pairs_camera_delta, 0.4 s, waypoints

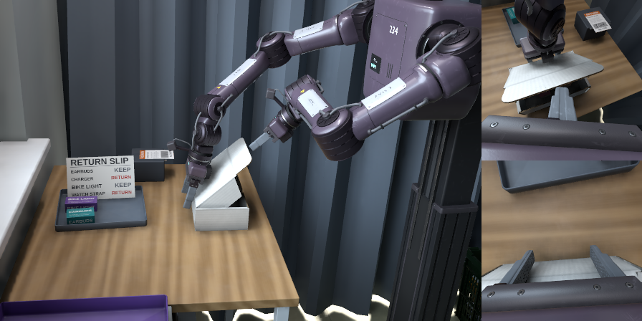R -162 108 1637, -32 89 33, -15 -39 91, 90. L 41 -43 1588, -70 56 44, 28 -36 89, 0. Base. Camera 792, 6 -92 -39

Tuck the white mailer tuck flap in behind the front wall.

R: position x=+1 y=+2 z=+1 rotation rx=-0.1 ry=-0.2 rz=+0.5 | L: position x=-7 y=+9 z=+3 grip=+1 | base forward=+0 left=+0 turn_left=+0.0
